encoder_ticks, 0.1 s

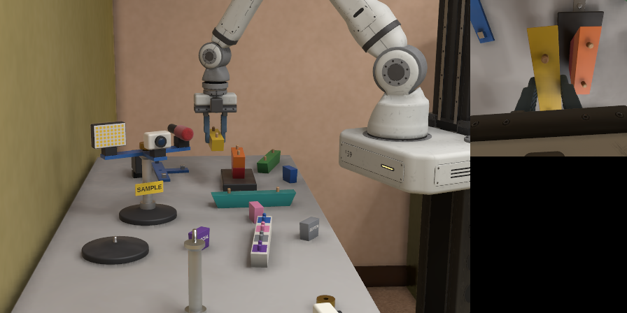R joints 48 34 114 0 32 60, 388 -358 132, 0 0 -100, -95 31 0, 31. Torso joints 548. Base. Camera 1187 1431 533, -42 -88 -22, -90 43 0
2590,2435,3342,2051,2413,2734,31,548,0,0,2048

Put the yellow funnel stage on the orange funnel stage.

2614,2410,3368,2043,2414,2764,0,548,0,0,2048
